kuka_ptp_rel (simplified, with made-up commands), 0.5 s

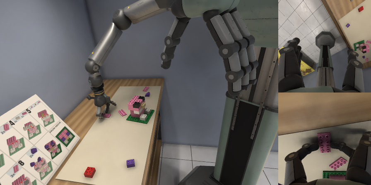R joints 63 68 -108 70 -46 4 -120, 411 -580 14, -1 -1 -100, -81 -58 1, 27, tips 0 -23 129, 23 101 131, 0 22 131, -23 103 129. L joints 132 19 -110 114 -69 34 -86, 440 51 453, 0 0 -100, 0 -100 0, 126, tips 0 76 145, 23 -74 147, 0 -74 147, -23 -74 147. Torso joints 886. Base. Camera 673 204 555, -50 -73 -46, -79 60 -11

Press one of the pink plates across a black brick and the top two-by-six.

R: GRIP(14.7)
R: SET_thumb({thumb_x 0.0, thumb_y 6.5, thumb_z 0.6})
R: SET_middle({middle_x 0.0, middle_y -7.2, middle_z -0.1})
